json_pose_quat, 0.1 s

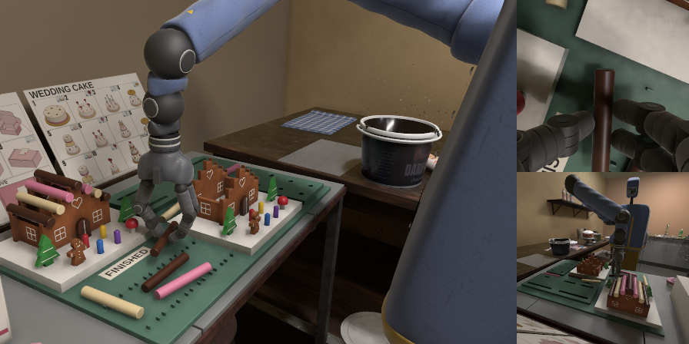R 657 87 56, 1 1 -100, -88 -48 -1, 15, tips 0 -19 176, 15 18 178, -15 18 178. Camera 13 620 503, 57 -74 -36, -78 -62 4
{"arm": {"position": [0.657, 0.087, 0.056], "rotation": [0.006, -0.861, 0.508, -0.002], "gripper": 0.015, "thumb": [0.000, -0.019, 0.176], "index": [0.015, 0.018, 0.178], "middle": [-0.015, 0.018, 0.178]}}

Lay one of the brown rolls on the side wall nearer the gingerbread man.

{"arm": {"position": [0.656, 0.086, 0.068], "rotation": [0.000, -0.833, 0.553, 0.000], "gripper": 0.000, "thumb": [0.000, -0.016, 0.175], "index": [0.015, 0.015, 0.177], "middle": [-0.015, 0.016, 0.177]}}
